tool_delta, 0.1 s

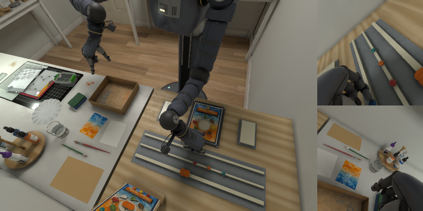R -337 463 566, 0 100 0, -60 0 -80, 65, tips 15 -8 124, 15 99 126, 6 44 74, -10 40 66, -21 39 59. L 83 677 202, 2 100 -1, -93 2 37, 2, tips 18 -34 106, 19 -58 108, 7 -44 67, -10 -41 60, -22 -40 54. Base. Camera 705, -9 83 55, 99 11 0

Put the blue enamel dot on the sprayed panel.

R500500500500500500501t500501500i500504499m500500500r500500499l500500500 L462469501500500500498t500498499i500503499m500500501r500500500l500500500
